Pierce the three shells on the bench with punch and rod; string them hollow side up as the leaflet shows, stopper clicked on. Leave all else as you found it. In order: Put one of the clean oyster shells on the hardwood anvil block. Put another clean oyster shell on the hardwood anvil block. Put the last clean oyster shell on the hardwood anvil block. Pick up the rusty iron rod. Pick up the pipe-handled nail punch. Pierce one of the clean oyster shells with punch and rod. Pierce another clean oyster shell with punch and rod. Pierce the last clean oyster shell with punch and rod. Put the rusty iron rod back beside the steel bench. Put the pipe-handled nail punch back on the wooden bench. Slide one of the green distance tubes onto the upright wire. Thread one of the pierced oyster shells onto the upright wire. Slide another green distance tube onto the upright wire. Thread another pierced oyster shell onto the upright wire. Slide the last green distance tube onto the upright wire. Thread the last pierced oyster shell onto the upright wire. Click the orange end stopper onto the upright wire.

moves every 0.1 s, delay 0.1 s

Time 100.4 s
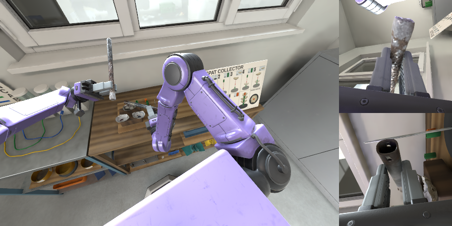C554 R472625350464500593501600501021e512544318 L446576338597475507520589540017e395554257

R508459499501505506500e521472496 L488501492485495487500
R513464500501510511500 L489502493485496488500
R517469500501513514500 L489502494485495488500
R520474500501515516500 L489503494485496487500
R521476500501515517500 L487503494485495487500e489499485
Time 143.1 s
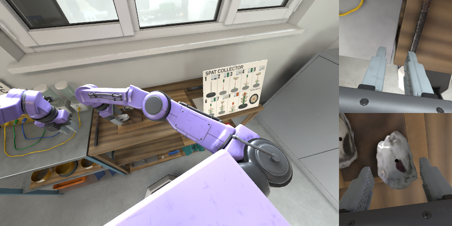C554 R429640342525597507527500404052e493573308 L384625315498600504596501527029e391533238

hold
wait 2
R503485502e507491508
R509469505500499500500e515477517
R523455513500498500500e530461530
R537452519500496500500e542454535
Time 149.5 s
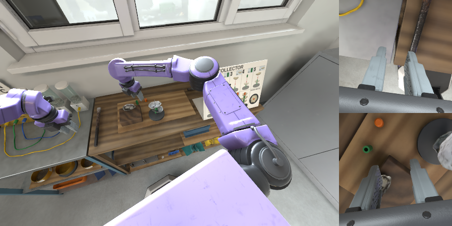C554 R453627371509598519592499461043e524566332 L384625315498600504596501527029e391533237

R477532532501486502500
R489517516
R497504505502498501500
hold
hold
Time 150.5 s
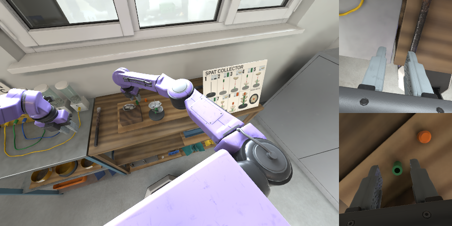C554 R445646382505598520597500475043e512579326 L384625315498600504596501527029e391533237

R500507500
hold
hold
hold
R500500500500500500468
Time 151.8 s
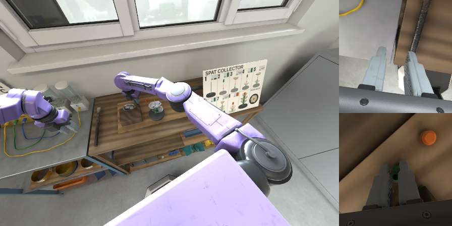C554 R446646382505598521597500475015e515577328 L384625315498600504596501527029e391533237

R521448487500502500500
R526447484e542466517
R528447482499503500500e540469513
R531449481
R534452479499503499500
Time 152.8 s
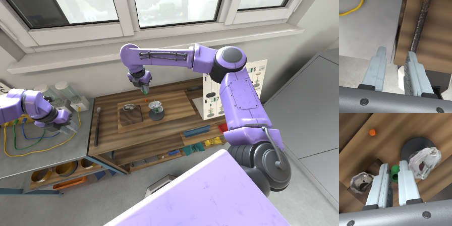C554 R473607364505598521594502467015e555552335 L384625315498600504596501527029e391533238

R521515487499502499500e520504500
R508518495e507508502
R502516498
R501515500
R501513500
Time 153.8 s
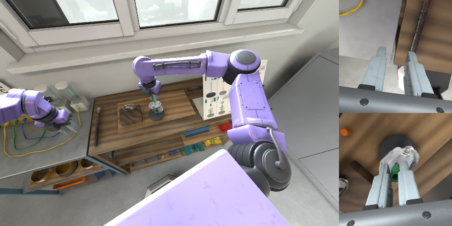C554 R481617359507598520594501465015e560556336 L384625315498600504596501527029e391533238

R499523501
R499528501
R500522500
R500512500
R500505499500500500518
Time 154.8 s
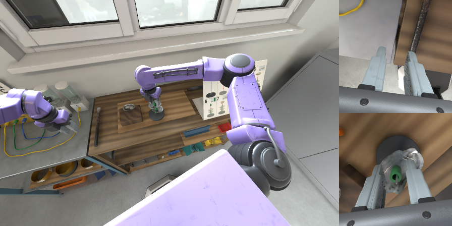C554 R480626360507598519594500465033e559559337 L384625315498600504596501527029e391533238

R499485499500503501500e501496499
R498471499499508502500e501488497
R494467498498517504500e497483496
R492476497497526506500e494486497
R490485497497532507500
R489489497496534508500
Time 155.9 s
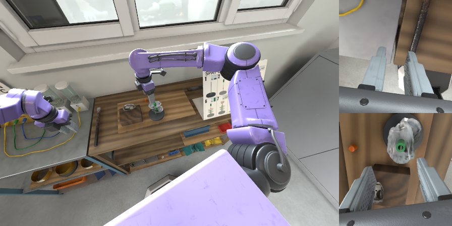C554 R473612358500600508542507409069e554549334 L383625315498600504596501527029e391533238

R488495498495534506500e495495498
R488496498495534506500e494494498
R487496498494533506503e494494498
R487497498494533506500e494493497
R487498499493533505500e493495498
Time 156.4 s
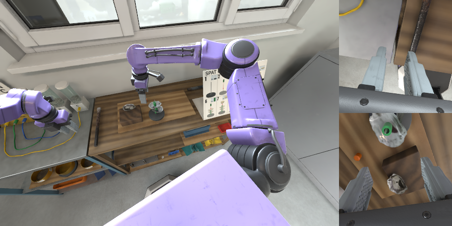C554 R467610357492600502489501401072e552546333 L384625315498600504596501527029e391533238

R487499499493534505500e493495498
R486499499493534504500e493496498
R486500499493533504500
R486500500492533504500
R487501500492533504500
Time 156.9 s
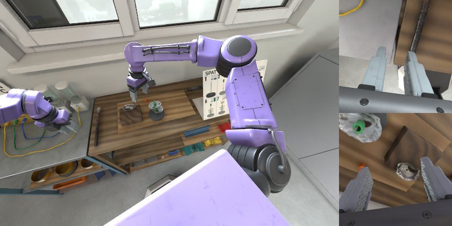C554 R461610356485599497440488421072e548544332 L384625315498600504596501527029e391533238

R487502500491533504500
R487502500491533503500e494498498
R486502501491533503500e493499499
R486503501491533503500e493499499
R486503501490533503500
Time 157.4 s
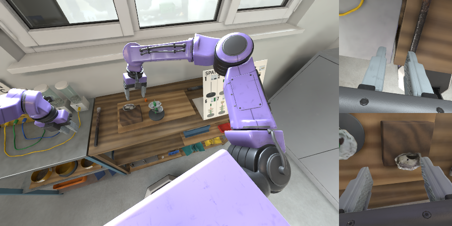C554 R456610357478597493412477459072e545543331 L384625315498600504596501527029e391533238

R487504501489533503500
R486504502489533503500
R486506502489532502500
R486507502489532502500e491501499
R486508503488532502500e492503500
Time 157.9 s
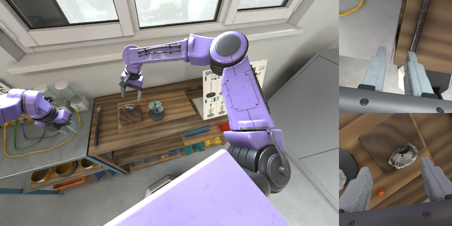C554 R449612357470595491405471513072e541542330 L383625315498600504596501527029e391533238

R486508503488532503500e492503500
R485509503487532503500e491502499
R485509503487532502500e490503499
R485511504486532502500
R485511504486531502500
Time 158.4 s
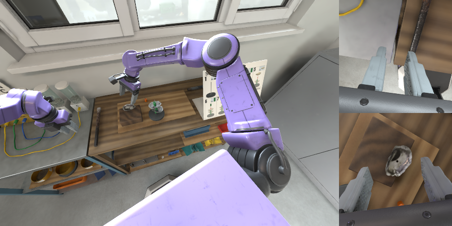C554 R442617359461591490429477567072e536544330 L384625315498600504596501527029e391533238

R485512504486531502500
R485512504486531502500
R485512504486531502500
R486511504487529502500
R491507503492520502500
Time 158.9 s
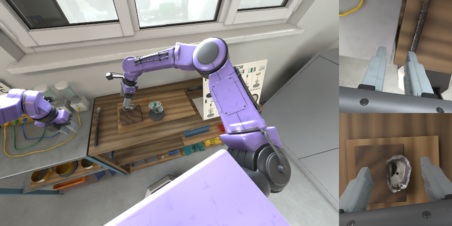C554 R435623361453588491471495596072e530545329 L384625315498600504596501527029e391533238

R496504502496510501500
hold
hold
hold
R500518500501498500500
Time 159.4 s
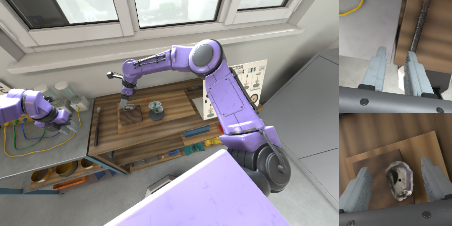C554 R433624362451587492485500599072e529545329 L383625315498600504596501527029e391533238

R501535500501497500500e497521507
R501544500e496526508
R500536501
R500521501
hold
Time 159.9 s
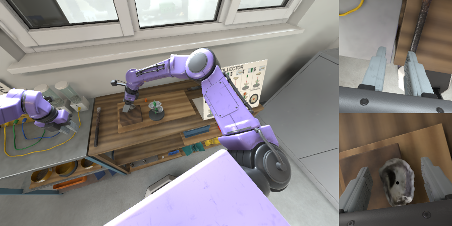C554 R433637362451587491482500598072e527553331 L384625315498600504596501527029e391533237

hold
hold
R500500500500500500474
hold
hold
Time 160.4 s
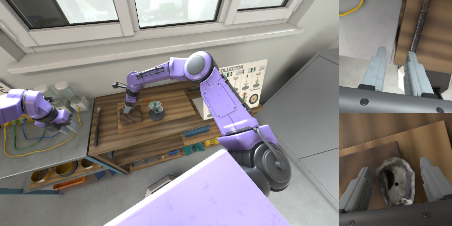C554 R433639362451587492482499598052e527554331 L384625315498600504596501527029e391533238

hold
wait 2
R504484500500498500500
R509468500500495500500
R523452501500487500500
R538448501500479500500
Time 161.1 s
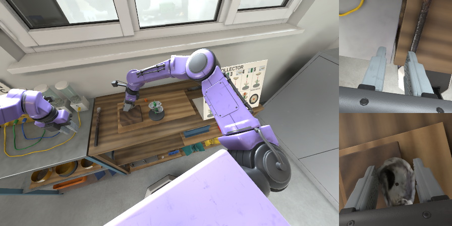C554 R435632362451587490479499598051e531549331 L384625315498600504596501527029e391533238

R549447502499472500500e543489506
R554450502499469500500e541494505
R556458502499468499500e535499504
R558468502499467499500
R560483503499466499500
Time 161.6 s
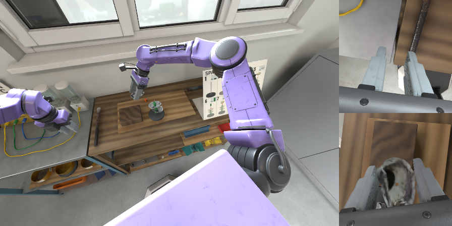C554 R457610362460587471439499580051e549546333 L383625315498600504596501527029e391533237

R561496503499466499500
R561507504499466499500
R558511504499468499500
R540509503499478499500e512511503
R520504501500489499500e506506502
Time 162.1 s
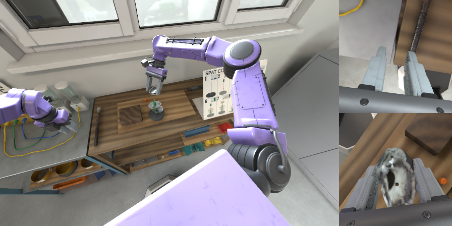C554 R484610363479586454408499540051e558549334 L383625315498600504596501527029e391533237

hold
hold
hold
R490501488
R481502477
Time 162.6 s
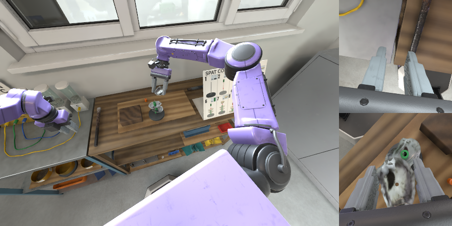C554 R486611364483587453406500535052e558550334 L384625315498600504596501527029e391533238

R477504472
R480507476
R488510486
R495512494
R499513499
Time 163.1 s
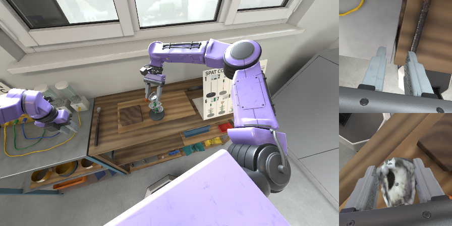C554 R478614354483587453406500535052e556549334 L384625315498600504596501527029e391533238

R500514500
R500510499
hold
hold
hold
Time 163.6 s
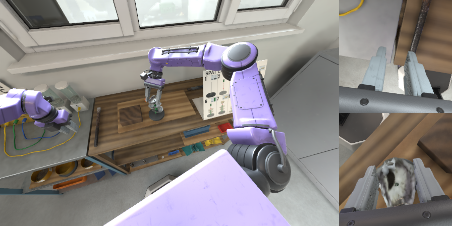C554 R478618354483587453406500535052e555550334 L384625315498600504596501527029e391533238

R501504501e502506502
R501508501
R501508501
R500504500500500500513
R500500500
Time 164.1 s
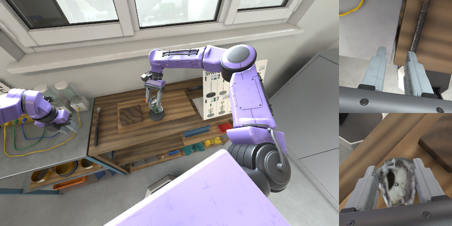C554 R478620354483587453406500535052e556552335 L383625315498600504596501527029e391533237

hold
hold
hold
hold
R499486500
R498473502500502500500
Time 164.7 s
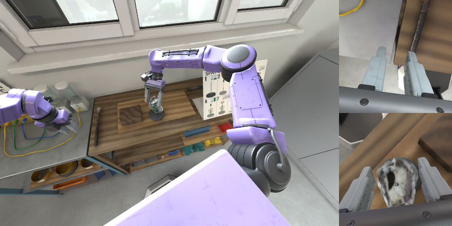C554 R478619354483587453406500535065e556551335 L384625315498600504596501527029e391533238

R492464512500510501500
R486467523500519500500
R480475533500526500500
R477484537500529500500e487500500
R476494538500531500500
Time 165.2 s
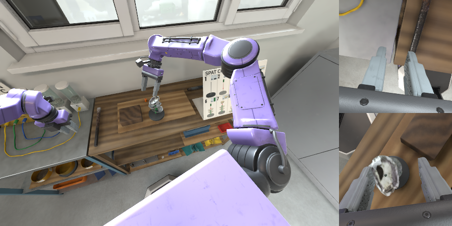C554 R472606364470587460420500560065e552547333 L384625315498600504596501527029e391533238

R477502538500531500480
R478518538500531500500
R479534537501529501500
R482551532501525501500
R486560526501520501500
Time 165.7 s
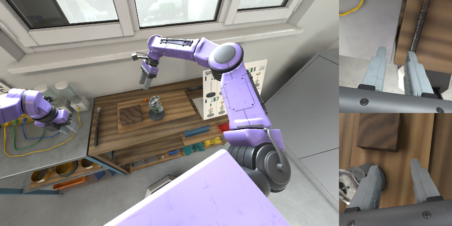C554 R462615381455586477455501589045e544552335 L384625315498600504596501527029e391533238

R489566521501517500500
R491563518501514500500e485535505
R494545512501509500500
hold
hold
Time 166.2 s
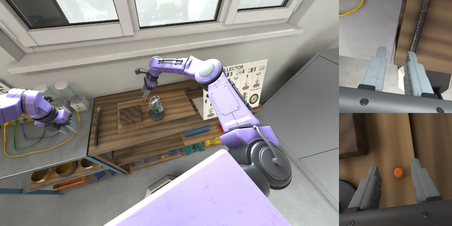C554 R459638388452586485472501596045e538565336 L384625315498600504596501527029e391533237

hold
hold
R500515500501501500500
R500528500
R500534499
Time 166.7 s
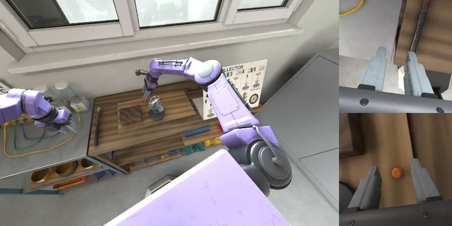C554 R459642388452587487473500596045e538566337 L384625315498600504596501527029e391533238

R500527500
R500516500
hold
hold
hold
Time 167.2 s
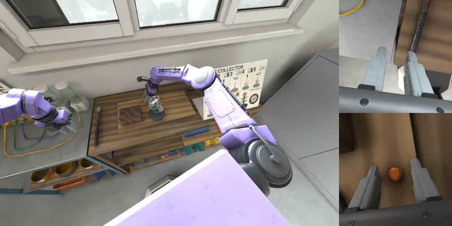C554 R458650388452587487473499596045e536571337 L383625315498600504596501527029e391533238

R500500500500500500460
R500500500500500500460
R500500500500500500463
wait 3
R501483498
R504465495500499500500
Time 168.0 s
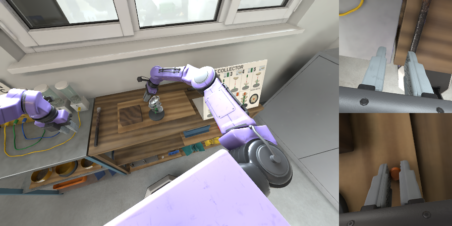C554 R458650388452587487473499596017e537570337 L384625315498600504596501527029e391533238

R511445489500498500500
R517437482499497499500e534455496
R522432477499496499500
R524432474499495499500
R529438469499494500500
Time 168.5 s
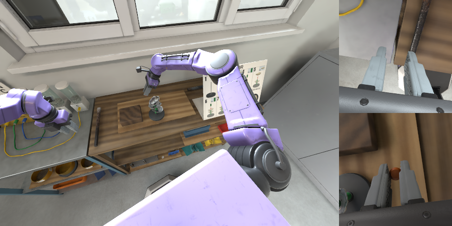C554 R464624382452587486470499595017e551550334 L383625315498600504596501527029e391533238

R535448463499494500500
R543473455499492499500e555479482
R545495452498492499500e555492483
R532507465498494499500
R516506482
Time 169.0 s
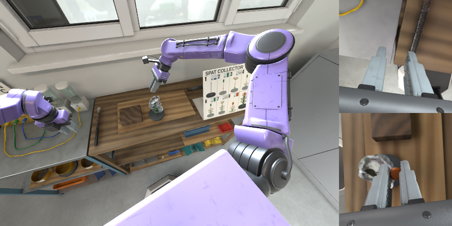C554 R481609364454587481461499592017e574540326 L383625315498600504596501527029e391534238

R503502495499498499500
hold
hold
R494505495
R488509491
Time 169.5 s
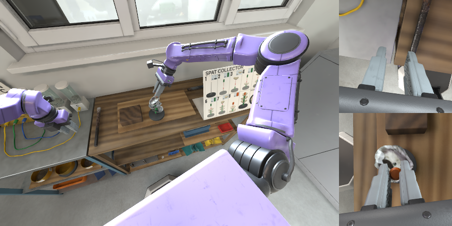C554 R483610361455587479459501591017e575540326 L384625315498600504596501527029e391533238

R487511491
R492510496
R498511499
R501512500
R501509500
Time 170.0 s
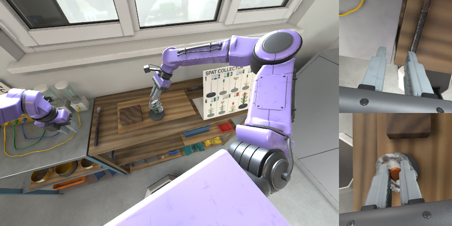C554 R479615358455587479459501591017e571541327 L384625315498600504596501527029e391533238

hold
hold
hold
hold
R500502501
R500505501
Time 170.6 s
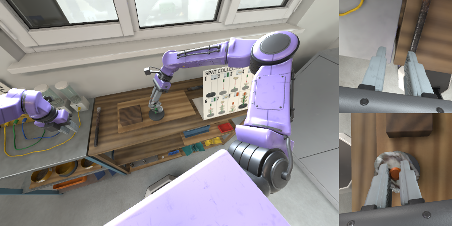C554 R479617358455587479459501591017e571541328 L383625315498600504596501527029e391533238

R500507501
R500508501
R500511501
R499513501
hold
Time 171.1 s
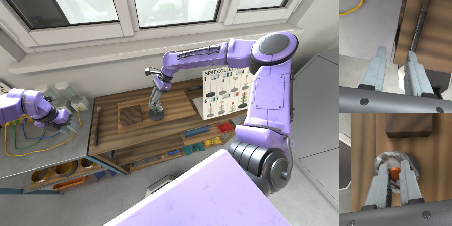C554 R479617359454586479459500591017e571542329 L383625316498600505596501527029e391534239

hold
hold
R499506502e501503501
R499500502
R499499502
R499499502500500500523
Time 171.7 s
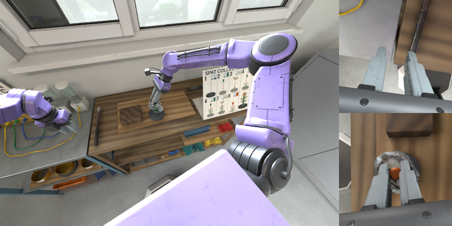C554 R479617358455587479459501591017e571542328 L383625315498600504596501527029e391533238

R500499501
hold
hold
hold
hold
